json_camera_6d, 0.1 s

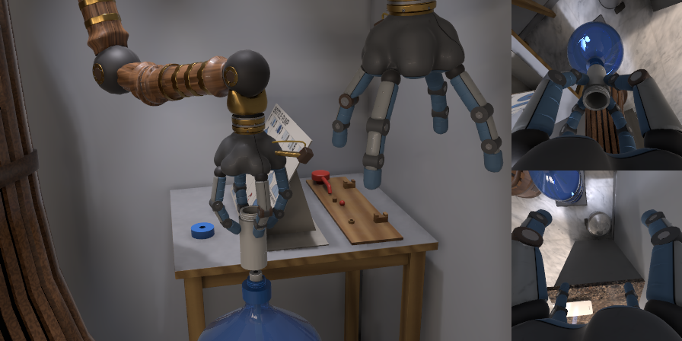R 211 -32 761, 10 92 38, 78 16 -60, 195, tips 0 -110 179, 109 0 179, 0 109 179, -109 0 179. L -7 98 1061, 3 95 31, 34 28 -90, 44, tips 0 31 179, 32 0 179, 0 -33 179, -32 0 179. Base. Camera 605, -3 -95 -32
{"right": {"position": [0.211, -0.032, 0.761], "rotation": [0.616, -0.354, 0.704, 0.782, 0.164, -0.602], "gripper": 0.195, "thumb": [0.000, -0.110, 0.179], "index": [0.109, 0.000, 0.179], "middle": [0.000, 0.109, 0.179], "ring": [-0.109, 0.000, 0.179]}, "left": {"position": [-0.007, 0.098, 1.061], "rotation": [0.938, -0.139, 0.318, 0.345, 0.283, -0.895], "gripper": 0.044, "thumb": [0.000, 0.031, 0.179], "index": [0.032, 0.000, 0.179], "middle": [0.000, -0.033, 0.179], "ring": [-0.032, 0.000, 0.179]}, "base": [0.000, 0.000, 0.000]}

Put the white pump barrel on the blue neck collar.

{"right": {"position": [0.211, -0.032, 0.762], "rotation": [0.616, -0.354, 0.703, 0.782, 0.163, -0.602], "gripper": 0.195, "thumb": [0.000, -0.110, 0.179], "index": [0.109, 0.000, 0.179], "middle": [0.000, 0.109, 0.179], "ring": [-0.109, 0.000, 0.179]}, "left": {"position": [-0.006, 0.104, 1.063], "rotation": [0.919, -0.153, 0.364, 0.394, 0.275, -0.877], "gripper": 0.030, "thumb": [0.000, 0.014, 0.171], "index": [0.008, 0.001, 0.167], "middle": [0.001, -0.007, 0.167], "ring": [-0.009, -0.001, 0.168]}, "base": [0.000, 0.000, 0.000]}
